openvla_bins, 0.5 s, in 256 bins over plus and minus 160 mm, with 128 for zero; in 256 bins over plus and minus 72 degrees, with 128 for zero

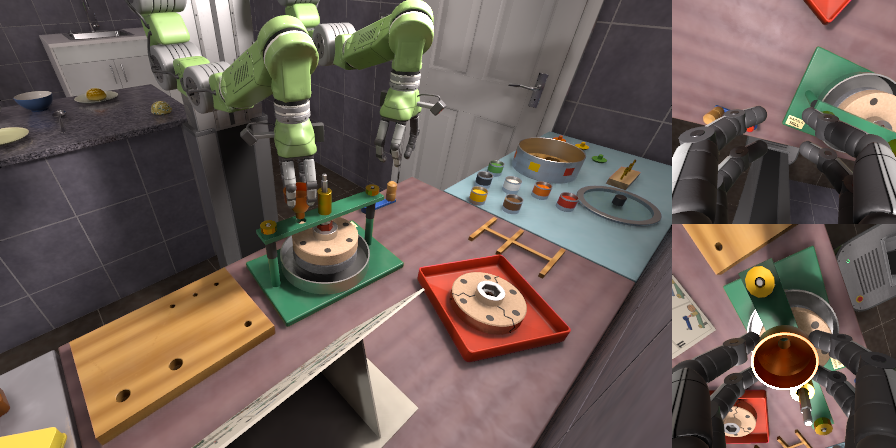R -74 -63 675, 0 80 60, -24 -59 77, 43, tips 18 -29 146, 18 30 146, -18 31 146, -18 -30 146. L 137 -159 787, -1 80 60, -57 49 -66, 31, tips 18 24 147, 18 -24 147, -18 -24 147, -18 24 147. Base. Camera 590, 1 -80 -59

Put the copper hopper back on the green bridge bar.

128 138 135 128 127 127 58 128 128 128 128 128 128 128 128 128 128 128 128 128 128 128 128 128 128 63 128 128 128 128 128 128 128 128 128 128 128 128 128 128 128
